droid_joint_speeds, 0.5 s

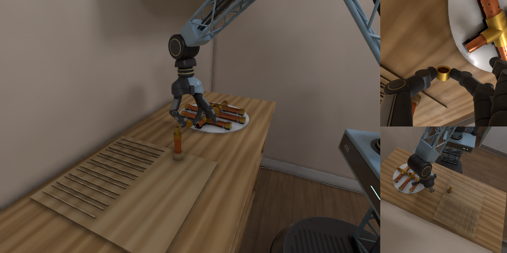R joints -15 37 -33 97 25 59 116, 715 -82 66, -9 7 -99, -81 -59 3, 23, tips 0 -25 175, 30 97 175, 0 21 178, -30 100 175. Torso joints 327. Base. Camera 498 631 437, 25 -85 -47, -96 -29 1

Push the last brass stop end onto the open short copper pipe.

[-0.03, 0.06, -0.27, 0.13, 0.37, -0.08, 1.04, 0.95, 0.000, 0.000, 0.000, 0.000, 0.000, 0.000, 0.000, 0.000, 0.000, 0.000, 0.000, 0.000, 0.000, 0.000, 0.000, 0.000]
